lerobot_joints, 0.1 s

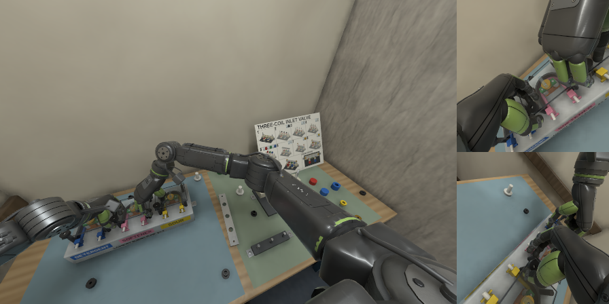R joints 74 6 -76 65 99 -71 -55, 488 96 963, 1 0 -100, -28 96 -1, 29, tips 13 24 124, 24 68 126, 6 67 125, -10 41 66, -22 40 60. L joints 68 59 -77 117 47 -68 57, 495 223 964, 0 1 -100, -99 11 0, 30, tips 15 -26 124, 24 -69 126, 6 -71 126, -10 -40 66, -21 -39 60. Torso joints 472. Base. Camera 107 -28 1454, 73 -30 -61, -37 -93 0
{"right_j1.pos": 73.9, "right_j2.pos": 6.3, "right_j3.pos": -75.7, "right_j4.pos": 65.2, "right_j5.pos": 99.2, "right_j6.pos": -70.9, "right_j7.pos": -54.5, "right_grip.pos": 30, "right_thumb_x.pos": 13.3, "right_thumb_y.pos": 23.7, "right_thumb_z.pos": 124.3, "right_index_x.pos": 23.9, "right_index_y.pos": 67.6, "right_index_z.pos": 125.6, "right_middle_x.pos": 6.4, "right_middle_y.pos": 67.1, "right_middle_z.pos": 125.4, "right_ring_x.pos": -9.6, "right_ring_y.pos": 40.5, "right_ring_z.pos": 66.1, "right_little_x.pos": -21.5, "right_little_y.pos": 39.6, "right_little_z.pos": 59.6, "left_j1.pos": 68.5, "left_j2.pos": 58.5, "left_j3.pos": -77.3, "left_j4.pos": 116.7, "left_j5.pos": 46.9, "left_j6.pos": -67.5, "left_j7.pos": 56.5, "left_grip.pos": 31, "left_thumb_x.pos": 15.1, "left_thumb_y.pos": -25.6, "left_thumb_z.pos": 124.0, "left_index_x.pos": 24.0, "left_index_y.pos": -69.4, "left_index_z.pos": 125.7, "left_middle_x.pos": 6.0, "left_middle_y.pos": -70.9, "left_middle_z.pos": 126.1, "left_ring_x.pos": -9.6, "left_ring_y.pos": -39.9, "left_ring_z.pos": 66.4, "left_little_x.pos": -21.5, "left_little_y.pos": -38.6, "left_little_z.pos": 59.8, "t1.pos": 472.2, "forward.pos": 0.0, "left.pos": 0.0, "turn_left.pos": 0.0}

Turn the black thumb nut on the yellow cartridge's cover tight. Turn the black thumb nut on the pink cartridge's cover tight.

{"right_j1.pos": 73.4, "right_j2.pos": 9.3, "right_j3.pos": -75.9, "right_j4.pos": 69.1, "right_j5.pos": 99.3, "right_j6.pos": -70.7, "right_j7.pos": -53.6, "right_grip.pos": 27, "right_thumb_x.pos": 15.5, "right_thumb_y.pos": 26.0, "right_thumb_z.pos": 124.7, "right_index_x.pos": 23.8, "right_index_y.pos": 66.9, "right_index_z.pos": 125.1, "right_middle_x.pos": 6.2, "right_middle_y.pos": 67.9, "right_middle_z.pos": 125.2, "right_ring_x.pos": -9.7, "right_ring_y.pos": 40.6, "right_ring_z.pos": 66.2, "right_little_x.pos": -21.4, "right_little_y.pos": 39.6, "right_little_z.pos": 59.6, "left_j1.pos": 68.9, "left_j2.pos": 55.5, "left_j3.pos": -77.5, "left_j4.pos": 114.1, "left_j5.pos": 47.1, "left_j6.pos": -67.9, "left_j7.pos": 56.3, "left_grip.pos": 27, "left_thumb_x.pos": 14.8, "left_thumb_y.pos": -25.5, "left_thumb_z.pos": 124.2, "left_index_x.pos": 24.1, "left_index_y.pos": -66.9, "left_index_z.pos": 125.1, "left_middle_x.pos": 6.6, "left_middle_y.pos": -67.3, "left_middle_z.pos": 125.3, "left_ring_x.pos": -9.6, "left_ring_y.pos": -39.9, "left_ring_z.pos": 66.4, "left_little_x.pos": -21.3, "left_little_y.pos": -38.6, "left_little_z.pos": 59.9, "t1.pos": 472.9, "forward.pos": -0.3, "left.pos": 0.0, "turn_left.pos": 0.0}
